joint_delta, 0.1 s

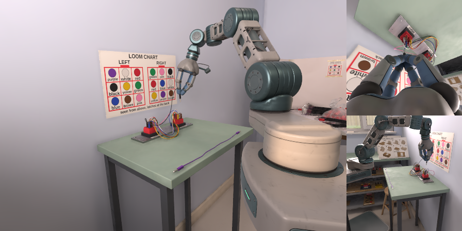R joints 83 -19 33 67 -58 67 -68, 409 -498 1038, 33 9 -94, 46 86 25, 0, tips 0 -8 161, 11 0 161, 0 10 161, -11 0 161. Torso joints 578. Base. Camera 239 434 1120, 22 -95 -22, -98 -22 -4

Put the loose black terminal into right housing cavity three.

R494488518492538488479500t500517491i478500488m500477487r523500487 B500500500
